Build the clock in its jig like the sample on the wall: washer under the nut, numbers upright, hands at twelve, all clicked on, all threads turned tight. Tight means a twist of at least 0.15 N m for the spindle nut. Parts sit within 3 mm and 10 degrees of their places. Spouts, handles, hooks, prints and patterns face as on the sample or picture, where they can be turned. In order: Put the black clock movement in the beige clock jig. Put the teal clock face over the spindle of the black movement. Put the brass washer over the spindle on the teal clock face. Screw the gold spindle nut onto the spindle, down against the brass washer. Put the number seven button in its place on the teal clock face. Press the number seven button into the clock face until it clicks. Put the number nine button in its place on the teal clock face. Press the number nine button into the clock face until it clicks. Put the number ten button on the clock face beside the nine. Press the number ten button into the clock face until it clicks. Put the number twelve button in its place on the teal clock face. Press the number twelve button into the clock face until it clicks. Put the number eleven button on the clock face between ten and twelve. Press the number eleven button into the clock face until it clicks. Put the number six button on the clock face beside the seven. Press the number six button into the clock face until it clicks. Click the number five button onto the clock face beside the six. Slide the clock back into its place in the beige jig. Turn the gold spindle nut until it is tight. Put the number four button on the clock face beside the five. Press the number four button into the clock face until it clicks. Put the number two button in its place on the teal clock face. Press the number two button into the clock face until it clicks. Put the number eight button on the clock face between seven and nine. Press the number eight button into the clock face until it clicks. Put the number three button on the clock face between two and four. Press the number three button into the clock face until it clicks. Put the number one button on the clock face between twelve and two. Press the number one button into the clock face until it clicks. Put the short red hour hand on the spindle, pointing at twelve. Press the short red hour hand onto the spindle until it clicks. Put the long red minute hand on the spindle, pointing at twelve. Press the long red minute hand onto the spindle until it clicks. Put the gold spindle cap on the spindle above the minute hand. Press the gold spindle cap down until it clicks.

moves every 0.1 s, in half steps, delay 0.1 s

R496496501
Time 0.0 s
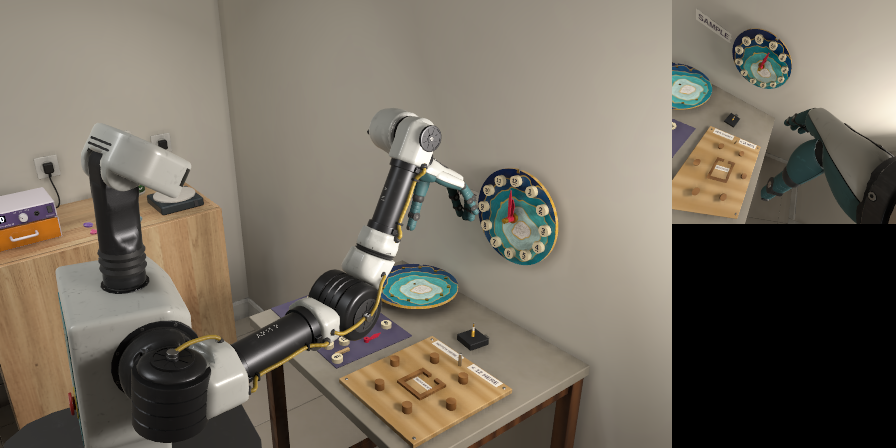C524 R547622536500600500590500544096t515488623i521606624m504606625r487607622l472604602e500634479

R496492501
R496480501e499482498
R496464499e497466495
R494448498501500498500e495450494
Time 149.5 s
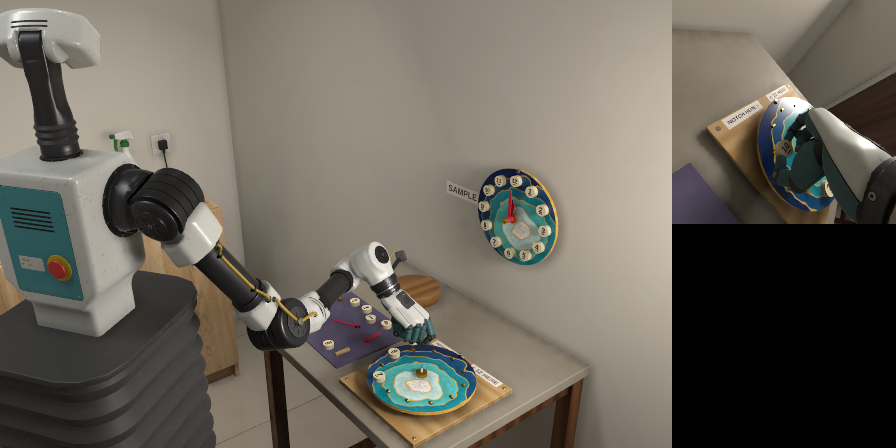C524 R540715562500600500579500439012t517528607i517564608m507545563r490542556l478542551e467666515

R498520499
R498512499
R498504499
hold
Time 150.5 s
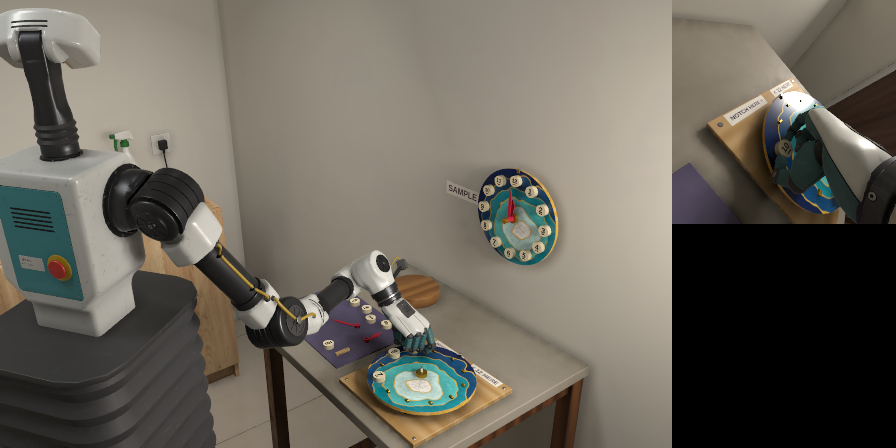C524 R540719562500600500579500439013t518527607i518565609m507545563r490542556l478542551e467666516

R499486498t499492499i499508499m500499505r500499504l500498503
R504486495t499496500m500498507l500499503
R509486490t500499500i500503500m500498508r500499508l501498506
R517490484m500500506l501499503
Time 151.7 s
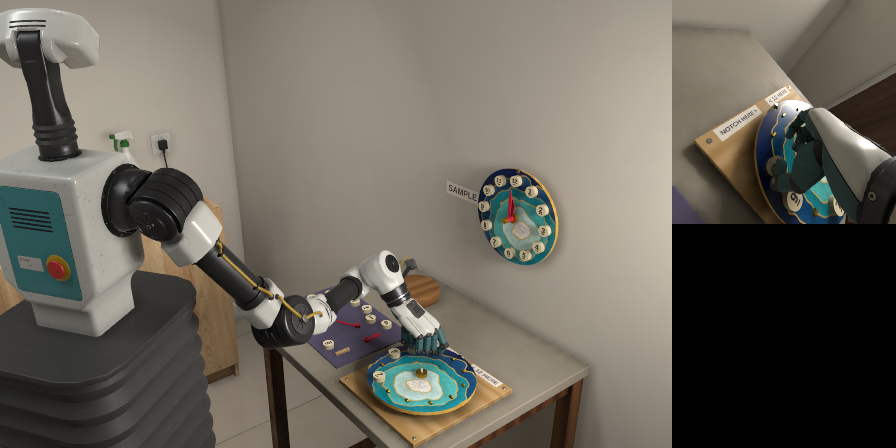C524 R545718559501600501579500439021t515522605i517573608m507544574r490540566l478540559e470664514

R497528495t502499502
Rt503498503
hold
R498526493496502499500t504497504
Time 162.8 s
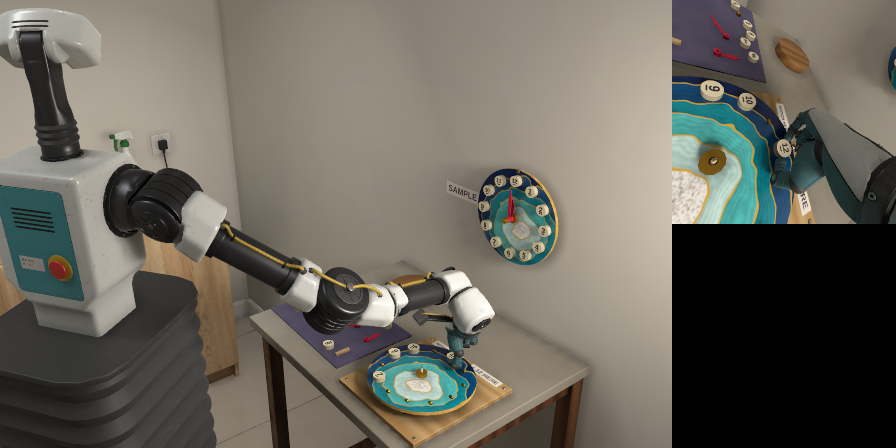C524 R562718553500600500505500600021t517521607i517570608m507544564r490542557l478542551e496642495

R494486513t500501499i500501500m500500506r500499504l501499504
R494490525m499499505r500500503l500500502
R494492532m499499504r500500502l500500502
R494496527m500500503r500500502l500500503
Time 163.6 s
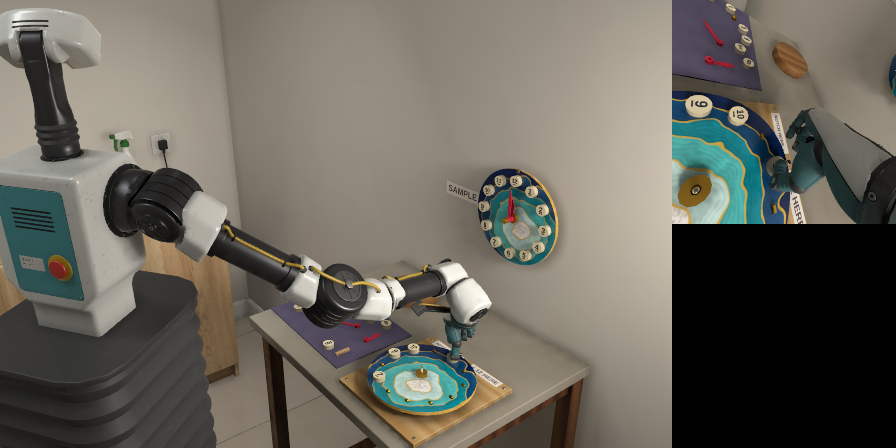C524 R562717559500600500505500600022t516522606i517573607m507544574r490540564l478540559e495643503

R492530498
Rt500498502l501499501
R492528500t500497503
hold
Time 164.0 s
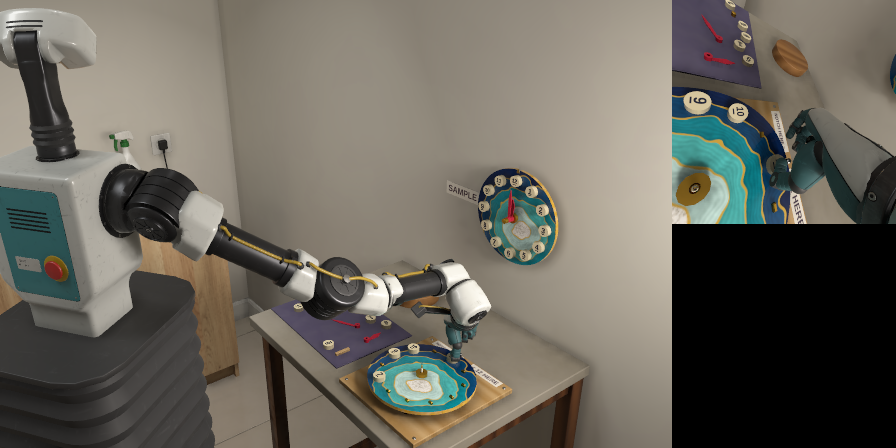C524 R562718559501600499505501600020t517523604i517573607m507544574r490540566l479539560e495642507

Rt500496504
Rt499496504
R490518499t498496505
R490504499
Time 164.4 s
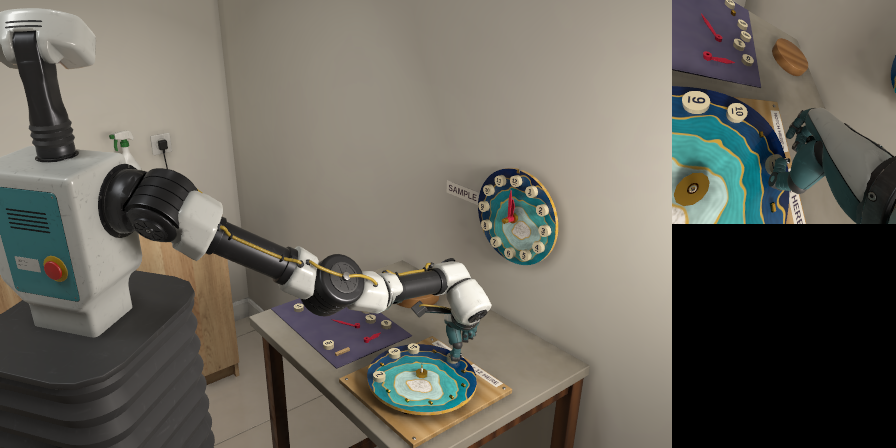C524 R563718559501600499505501600021t518522605i517573607m507544574r490540566l479539560e495642507

R490492497t498496505
R492484498t498496504
R487476500
R479470506
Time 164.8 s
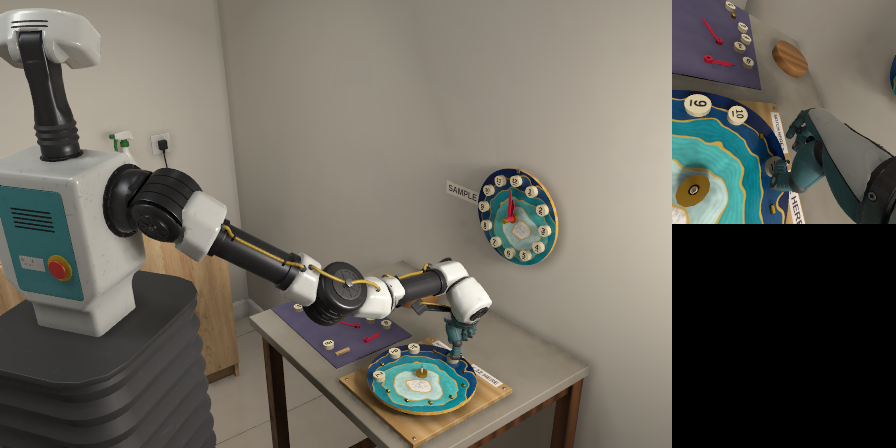C524 R562716560500600499505501600024t516519609i517573607m507544574r490540566l479539560e495643500

R461472519t501501498
R436484539500502500500t502503497
R416496556500504500500
R404504567500506500500
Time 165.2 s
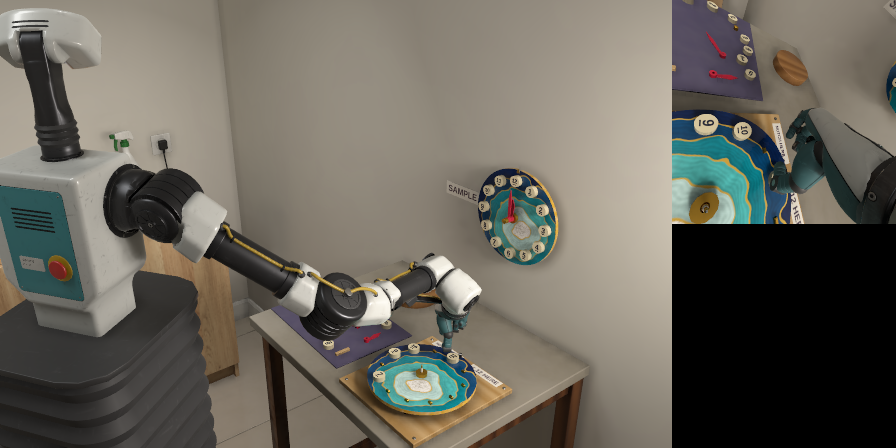C524 R553713565500600499506501600023t516520607i517573607m507544574r490540566l479539560e492647492

R396506573502506501500
R396504575500506500500
R394504574500506500500
R396504575500506500500
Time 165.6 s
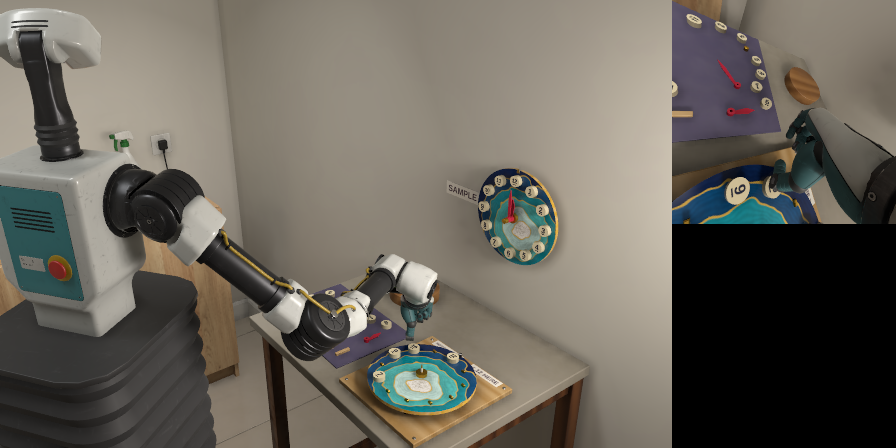C524 R533714579500600499510501599022t517521607i517573607m507544574r490540566l479539560e482658494

R397504571500506500500
R399504572500506500500
R397504571500506500500
R396504573500506500500
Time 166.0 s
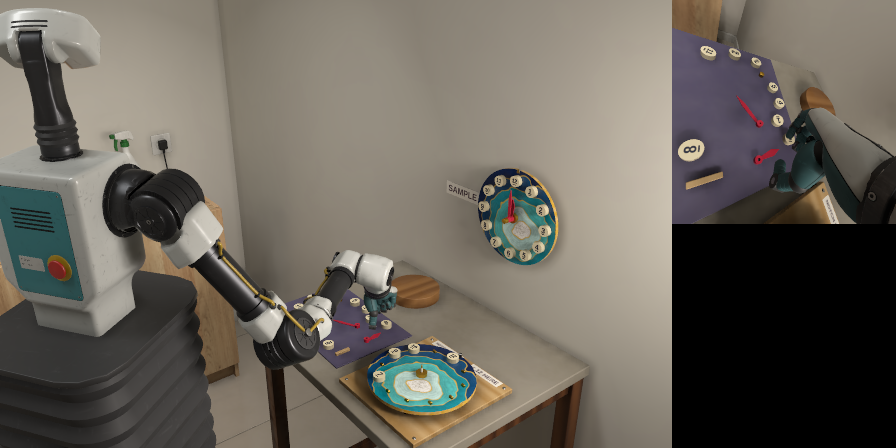C524 R513716594500600500515500599022t517521607i517573607m507544574r490540566l479539560e466668505

R396504573
R396504573500504500500
R399504572500506500500
R397504571500506500500
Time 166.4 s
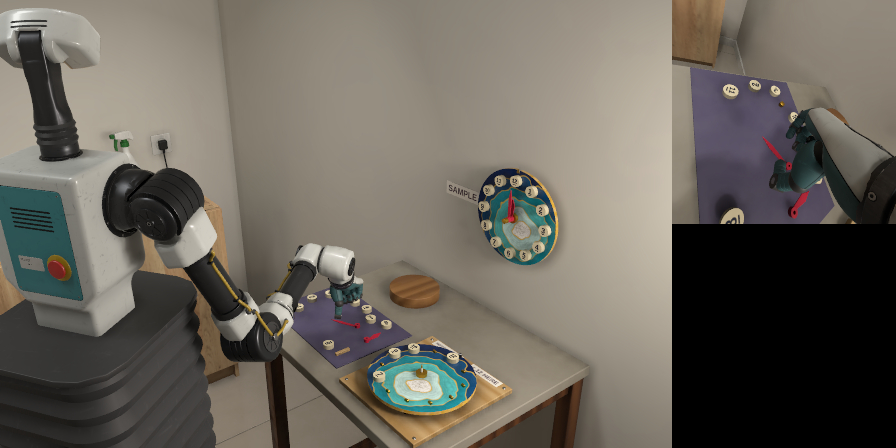C524 R493717609500600500518500598022t517521607i517573607m507544574r490540566l479539560e447673519

R400504568500506500500
R407504564
R424506552501504498500
R448512534
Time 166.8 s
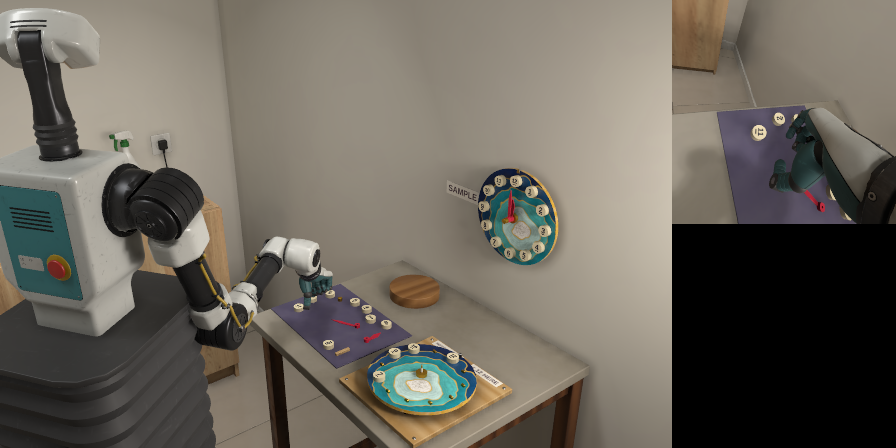C524 R474718622500600500522500598022t517521607i517573607m507544574r490540566l479539560e431672530

R469512518
R488506507
hold
hold
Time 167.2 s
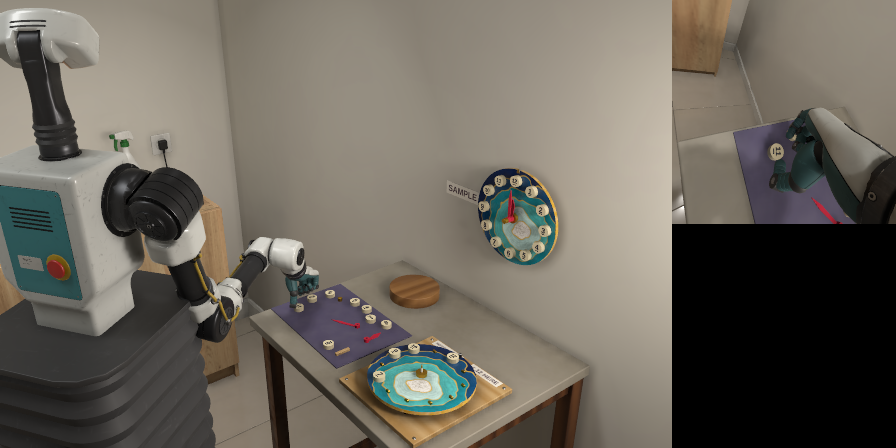C524 R469721626500600499523500597022t517521607i517573607m507544574r490540566l479539560e429671532

hold
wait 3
R499498498
R501498498
hold
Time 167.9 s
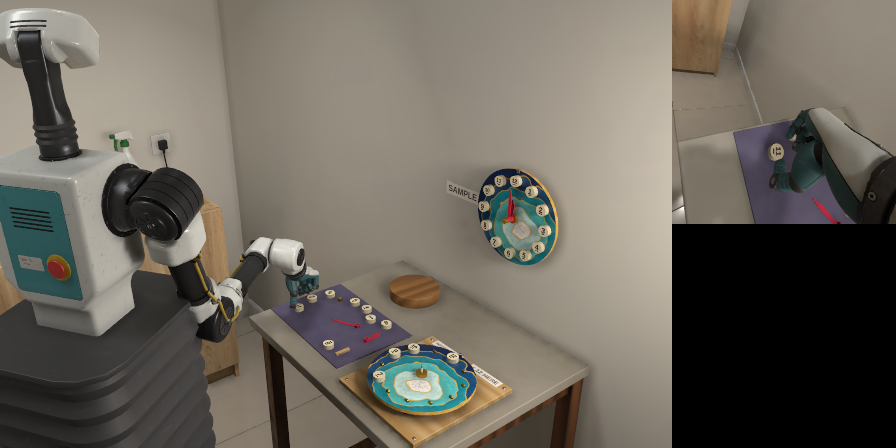C524 R469721626500600500522500597022t517521607i517573607m507544574r490540566l479539560e429671532

hold
hold
R498512499
R500526500
R500536500
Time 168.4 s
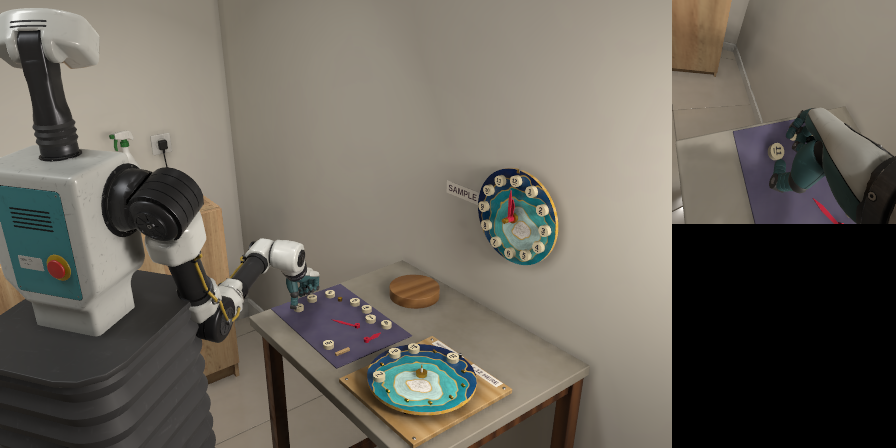C524 R469724626500600500522500597022t517521607i517573607m507544574r490540566l479539560e429671532

R500532500502502501500
R498520499
hold
hold
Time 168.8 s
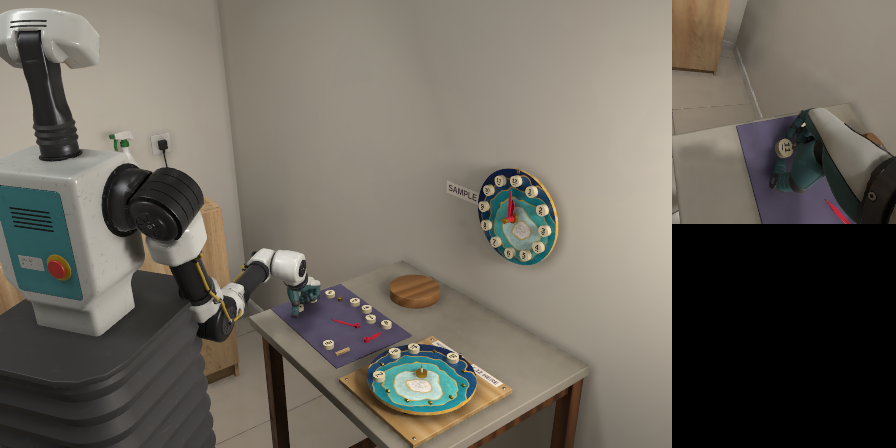C524 R469728626500600500523500597022t517521607i517573607m507544574r490540566l479539560e430671532

Rt500503500i500495501
hold
Rt500504500
Ri501495500
Rt501503500i501494500
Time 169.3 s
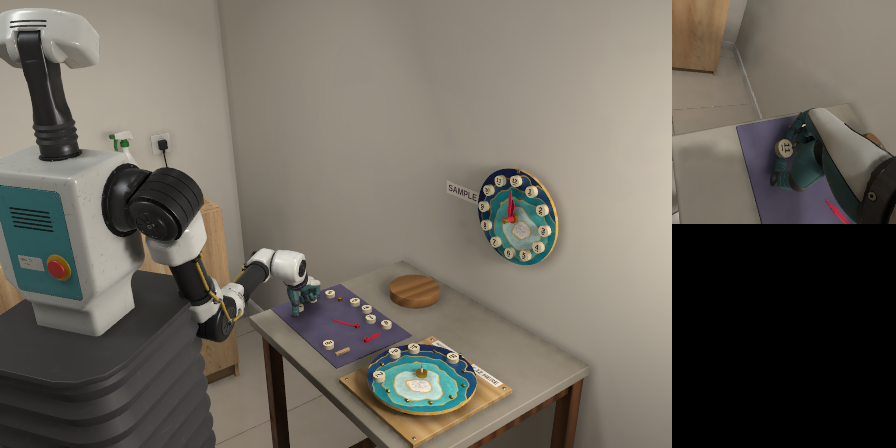C524 R469728626500600500523500597016t517525607i517568608m507544574r490540566l479539560e430671532

hold
Ri500499500
Rt500502498i501496498m500500499r500500499l500500499
Rt500507497i501492496m500500497r500500497l500500497
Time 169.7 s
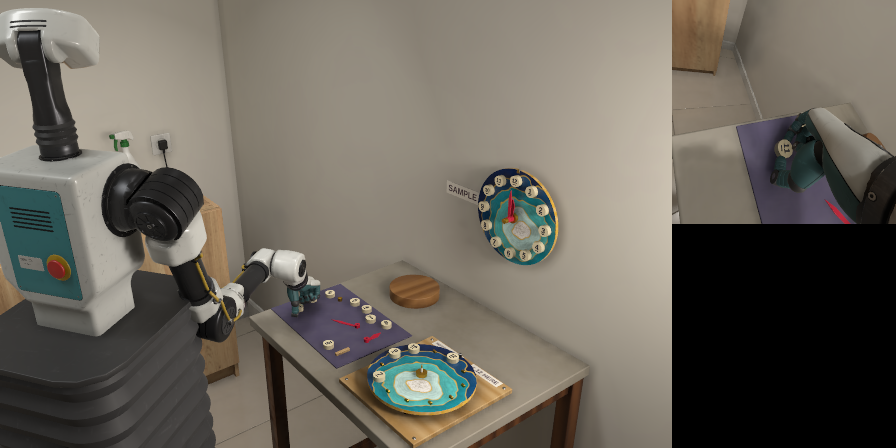C524 R469728626500600500523500597013t518526607i518565608m507544574r490540566l479539560e430671532

Rt500510496i502489495l501500497
R498494499m500500497r500500497
R501478498t500511496i502488495m500500497r500500497l501501497
R509462492500498500500m500500497
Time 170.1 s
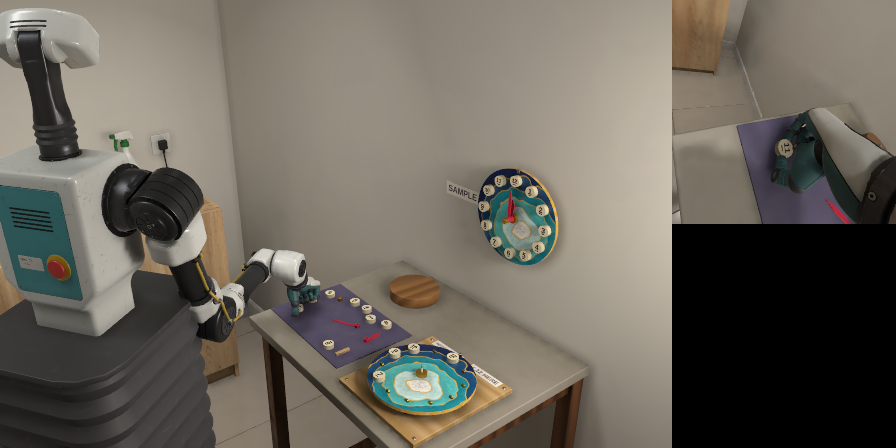C524 R469727626500600500523500597011t517528606i518564608m507544570r490540562l479539557e430671532

R536458471500494500500m500500497r500500497
R564464448500492500500m500500497r500500497l500500498
R586472430500490500500
R597476421500488500500m500500497r500501497l500500498
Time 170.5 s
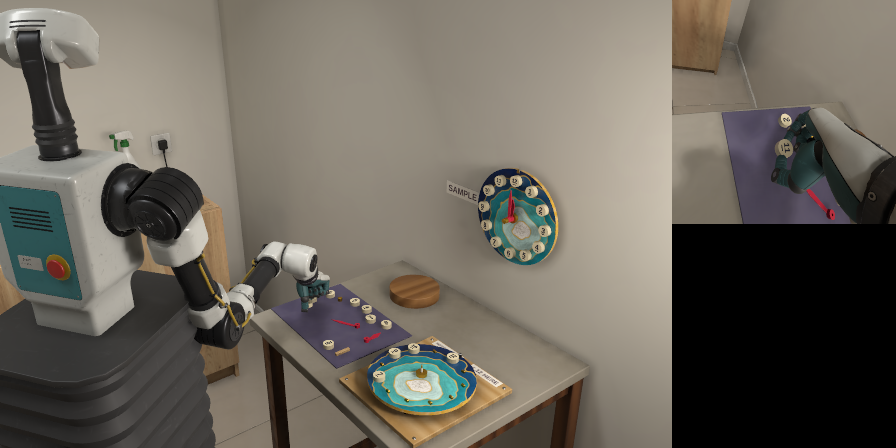C524 R481721617500600500519500598011t517528607i517564608m507544567r490540559l479540554e439673524

R600478418500486500500
R600478418500486500500
R600480418500488500500m500501498r499501499l500501499
R600480420500488500500
